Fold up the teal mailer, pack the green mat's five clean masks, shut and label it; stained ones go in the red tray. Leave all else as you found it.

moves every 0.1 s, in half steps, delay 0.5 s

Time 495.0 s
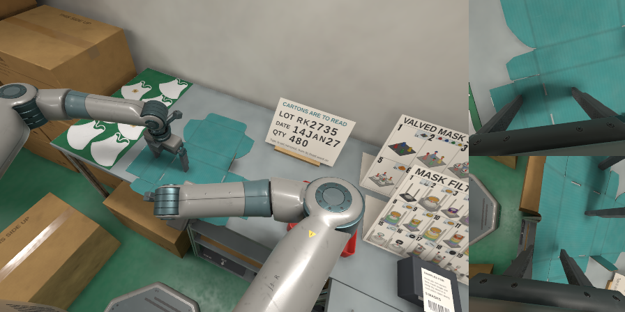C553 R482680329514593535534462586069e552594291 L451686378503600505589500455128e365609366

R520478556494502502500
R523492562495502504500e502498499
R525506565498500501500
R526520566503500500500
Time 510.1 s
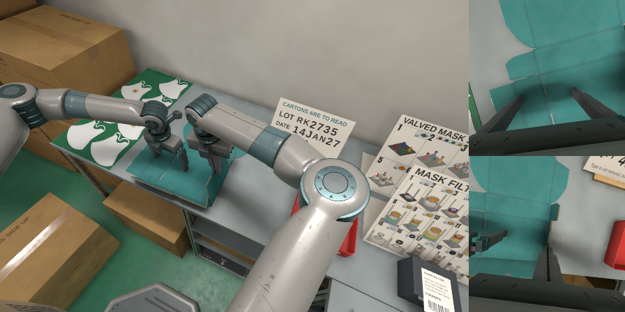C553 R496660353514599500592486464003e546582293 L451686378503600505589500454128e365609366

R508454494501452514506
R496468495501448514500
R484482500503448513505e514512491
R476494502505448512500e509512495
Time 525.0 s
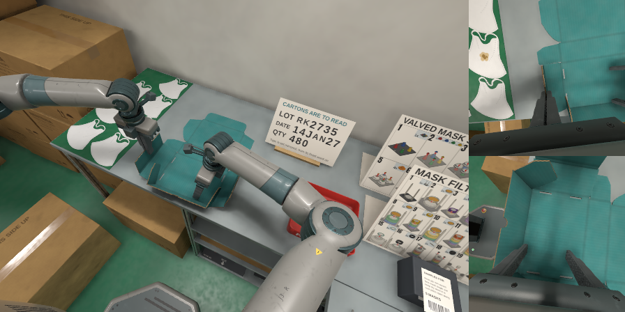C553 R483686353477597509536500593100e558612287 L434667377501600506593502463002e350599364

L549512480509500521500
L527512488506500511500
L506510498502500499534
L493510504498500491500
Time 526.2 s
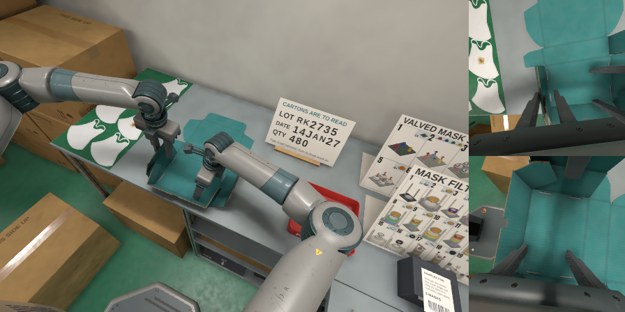C553 R483686353477597509536500593100e558612287 L449662372493599509593510464036e369594365

L510494606492500494500
L537508610493500498500
L545522608496500498500
L539554582496500495500
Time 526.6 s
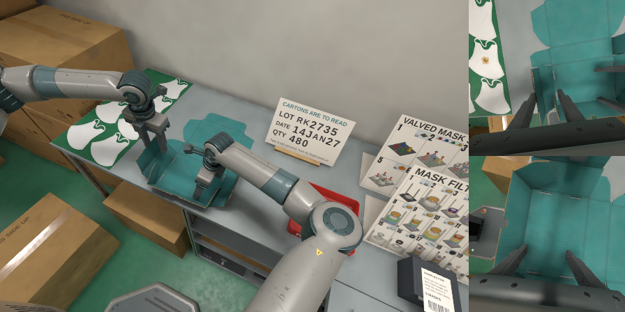C553 R483686353477597509536500593100e558612287 L440659376499600505593503463069e359594365

L526586551498500494500e532550507
L514614523498500494500e512562505
L506620508499500496500e505560503
L504592502
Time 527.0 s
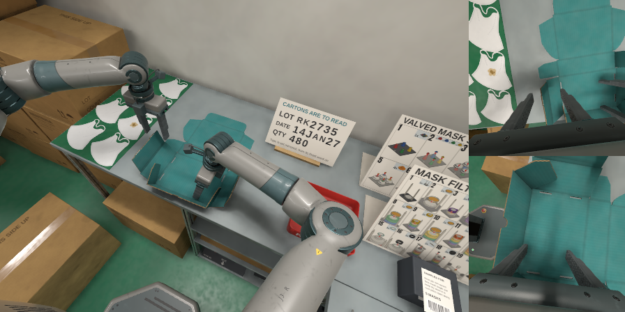C553 R483686353477597509536500593100e558612287 L441659395502600499593498463070e361596365

hold
hold
hold
L500502500
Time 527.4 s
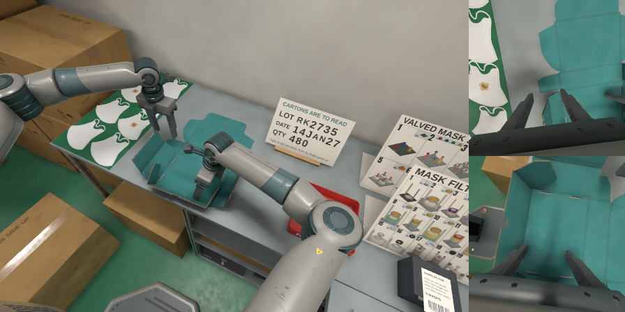C553 R483686353477597509536500593100e558612287 L444674401505600497593495463070e364605366

hold
hold
hold
hold
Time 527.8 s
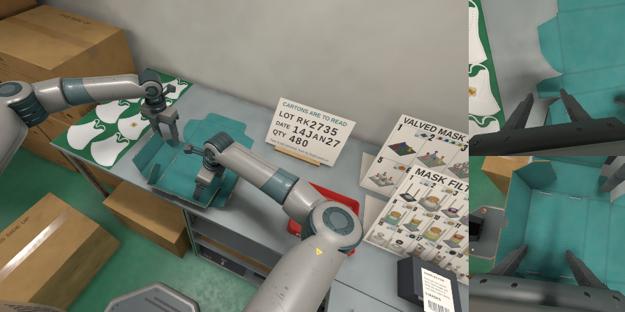C553 R483686353477597509536500593100e558612287 L445680401505600498593494463070e364608366

L500502500
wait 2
L500518500
L500534500
L502542499
L504536499
L512522495
L519512492
L521504491
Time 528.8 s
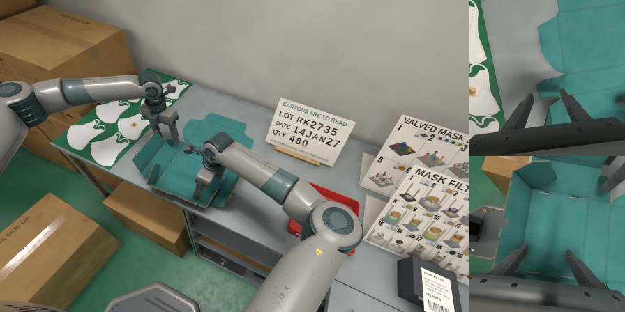C553 R483686353477597509536500593100e558612287 L444681401506600498593494463070e364608366

L519502492
L515496493
L510490497
L506490498
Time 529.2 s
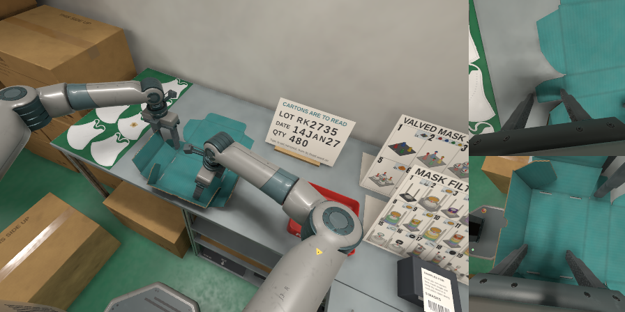C553 R483686353477597509536500593100e558612287 L445687401505600498593494463070e365611366

L504492499
L496500501
L488504505
L488508505
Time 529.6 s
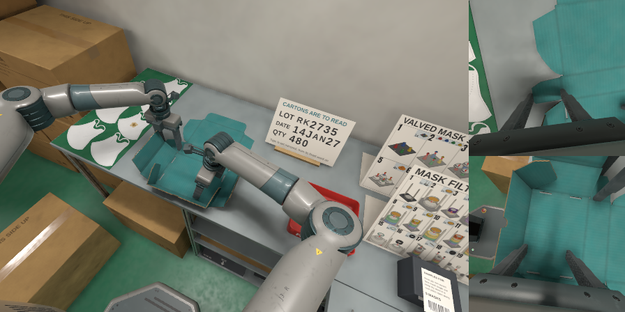C553 R483686353477597509536500593100e558612287 L447687400504600498593495463071e367611366

L494508502
L507506496
L518502493
L519494492499500496500
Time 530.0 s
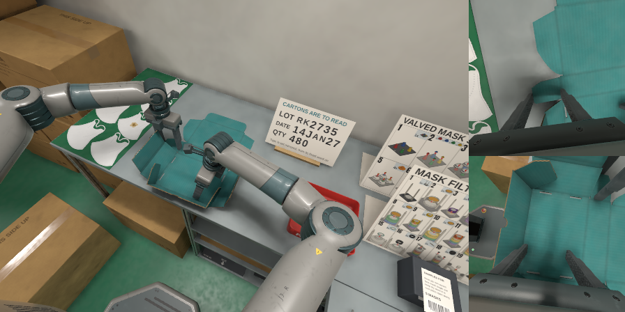C553 R483686353477597509536500593100e558612287 L447686400505600498593495463070e367611366

L516482494498500494500
L515466496497500490500e496484501
L518452493495500488500
L525444490494500487500
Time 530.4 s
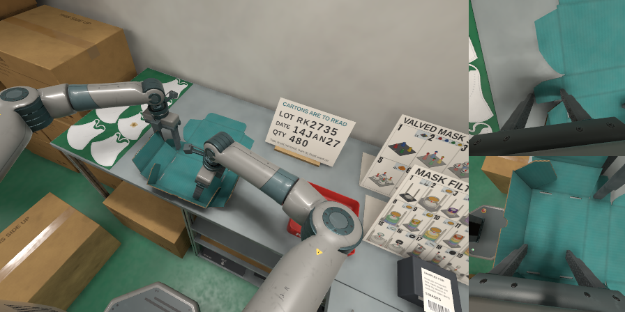C553 R483686353477597509536500593100e558612287 L446687400505600498593494463070e366612366

L533438486494500487500
L544438481493502485500
L555442475494502484500
L571456470493502482500
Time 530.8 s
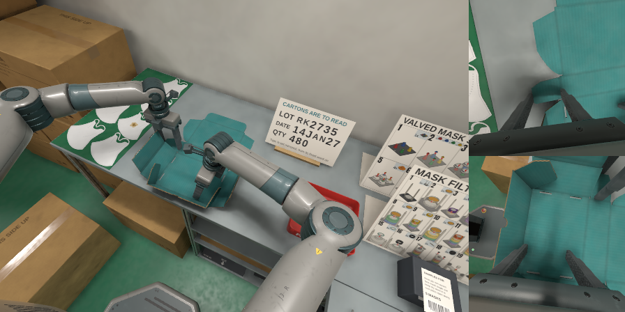C553 R483686353478597509536500593100e558612287 L447684400508600497593492463071e365610366

R502526499 L577470467493500482500
L575484469492500481500
L568498472492500481496
L560516476492500481500e516526500
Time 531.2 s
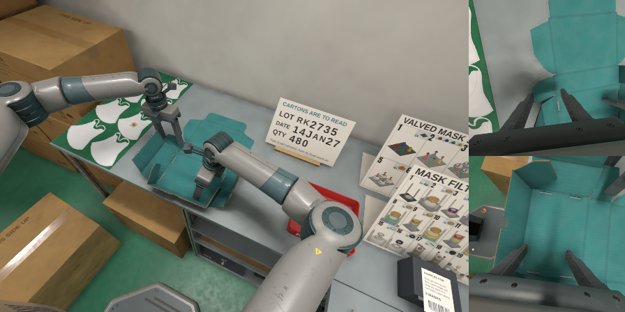C553 R483686353478597509537500593100e558612287 L450675399513599495592487464071e365607366

L556532477493500482496
L549546480494500487500
L541556484496500493496
L531558487
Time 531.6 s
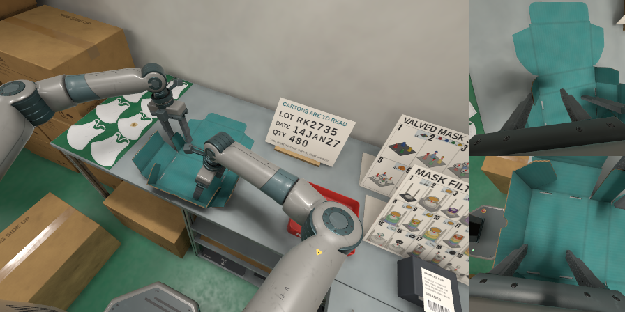C553 R483686353477597509537500593100e558612287 L463670394523597491590476464070e370608367

L522550492500500500496
L506516498501500507500
L491480505503500516496
L470454514503500526500
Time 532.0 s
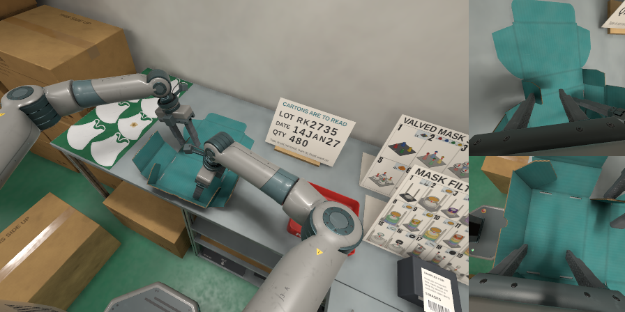C553 R483686353477597509537500593100e558612287 L470673391530595488588467465063e371611367

L451446522504502533496
L436458530502502537500e534442498
L427470534503502539496
L428484536504502536500
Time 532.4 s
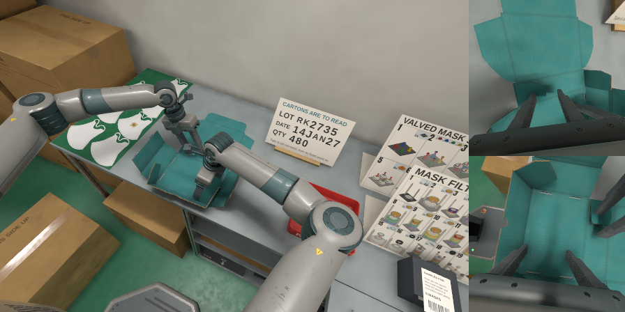C553 R483686353477597509537500593100e558612287 L474681389530595487588468465051e375615367

L437494534503502532496
L456498526502502522500
L476500515500500513496
hold
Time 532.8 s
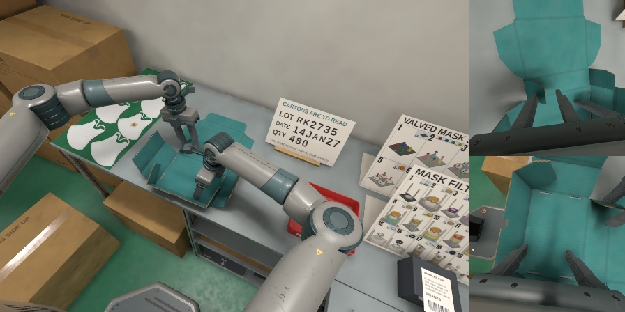C553 R483686353477597509537500593100e558612287 L468674392516598489591481464047e379608367

L497500503501500502496
L498500501501500502500
L500500500501500502497
hold
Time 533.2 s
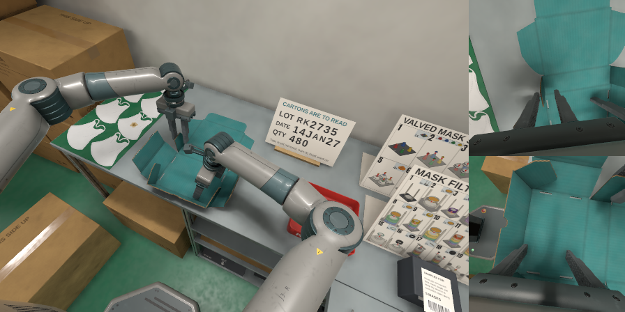C553 R483686353477597509537500593100e558612287 L458672397499599490593497463039e383604366

L500500500500500500500
hold
L500500500
hold
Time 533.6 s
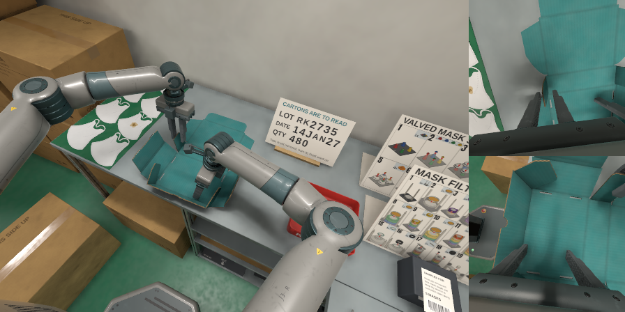C553 R483686353477597509537500593100e558612287 L457672398496599490593500463028e383603366

hold
L500500500500500500497
hold
L500500500500500500497
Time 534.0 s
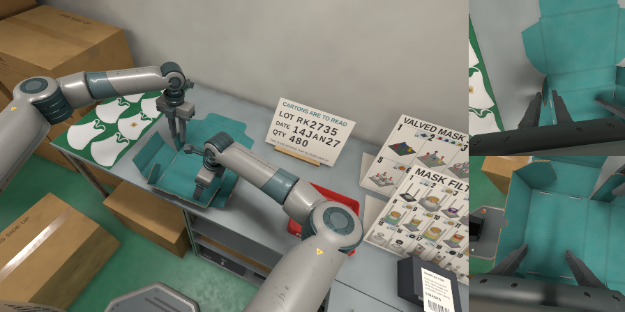C553 R483686353477597509537500593100e558612287 L457672398496599490593500463028e383603366

hold
L500500500500500500497
hold
L500500500500500500497
hold
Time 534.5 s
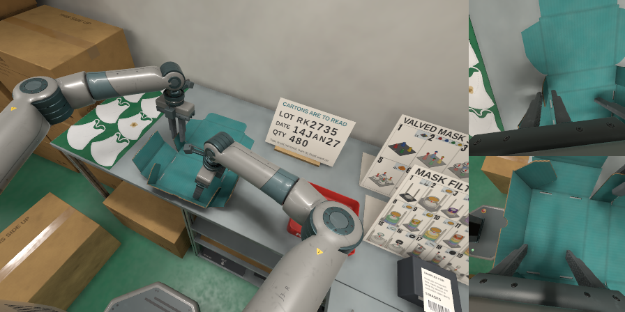C553 R483686353477597509537500593100e558612287 L457672398496599490593500463025e383603366

L500500500500500500497
hold
L500500500500500500497
hold
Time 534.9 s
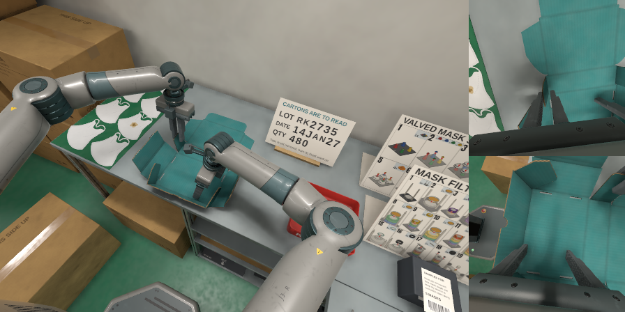C553 R483686353477597509537500593100e558612287 L457672398496599490593500463019e383603366

L500500500500500500497
hold
L500500500500500500497
hold
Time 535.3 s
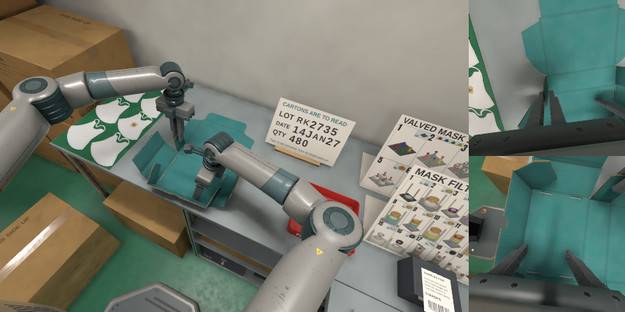C553 R483686353477597509537500593100e558612287 L457672398496599490593500463010e383603366

L496500498
L494496492503500500500
L490494482506500501500
L487490472509500498508
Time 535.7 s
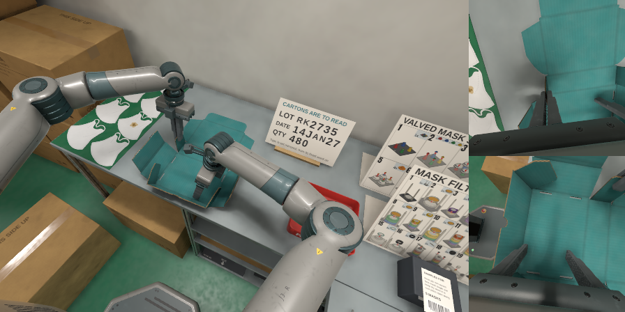C553 R483686353477597509536500593100e558612287 L457672398497599490593500463002e383603366

L481490461509502498500
L479490453507502496500
L479496450507502496508
L478502445510502497500e452490498
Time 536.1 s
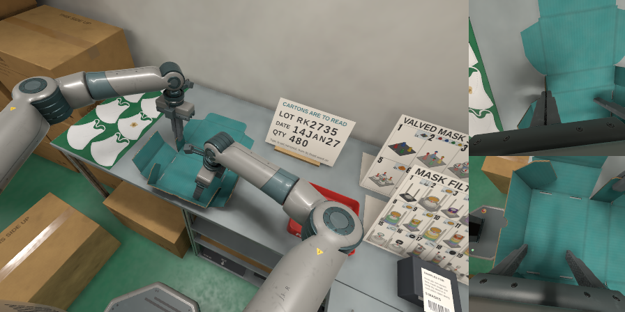C553 R483686353477597509536500593100e558612287 L457672397497600492593499463002e381603366

L477510444510502497500e455496499
L477518444512502495500
L478524448512502495500
L480532451510502497500
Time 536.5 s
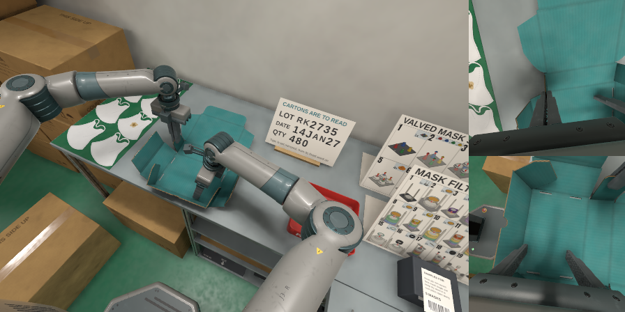C553 R483686353477597509535500594100e558612287 L454671392500600498593499463003e373602366

L481536456510500497500
L484542462510500497500
L486542467510500497500
L487542472509500498500
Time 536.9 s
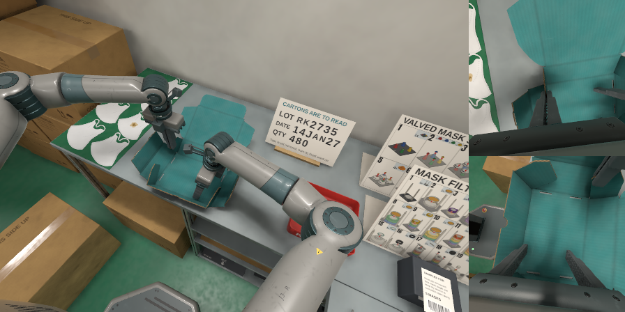C553 R483686353477597509535500594100e558612287 L451672385503600506593499463003e365601366

L491540479
L493536485
L495528491
L496520495
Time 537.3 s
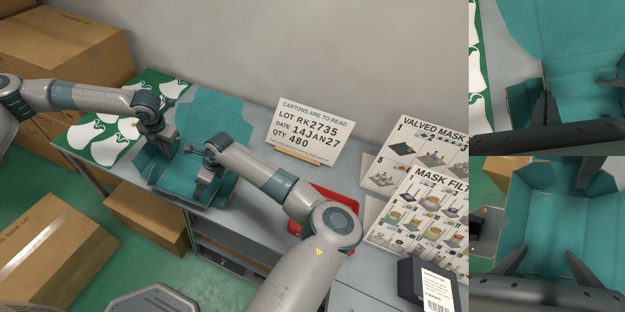C553 R483686353477597509535500594100e558612287 L449675379506599512593499463003e361603366

hold
hold
hold
L500508500
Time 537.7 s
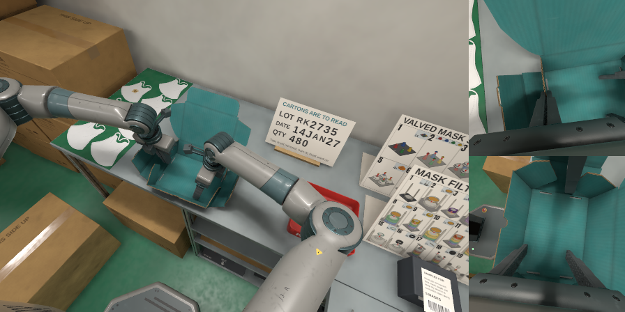C553 R483686353477597509535500594100e558612287 L448680376507598516593499463003e359605366

hold
R503504500 L500508500500500500490
R502464499
R502422499
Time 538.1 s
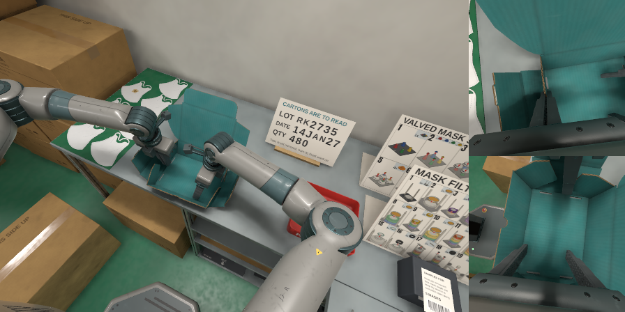C553 R483686353477597509535500594100e558612287 L447682375507598516593500463003e359606366

R499380498502504499500
R517374486499502496500
R550396469495502488500e513428481 L497504497498500501500
R578440459491502479512e518440475
